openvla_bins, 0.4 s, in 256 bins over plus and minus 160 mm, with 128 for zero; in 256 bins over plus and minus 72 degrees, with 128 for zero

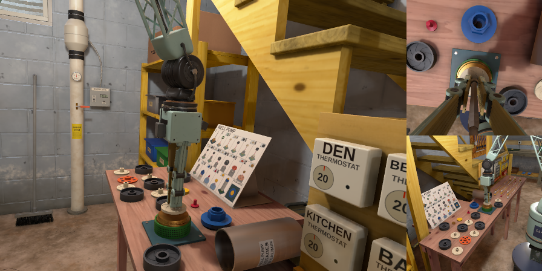R -79 170 715, -8 99 15, 40 17 -90, 16. Camera 386, 7 -99 -15

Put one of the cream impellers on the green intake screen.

128 139 129 128 128 127 54
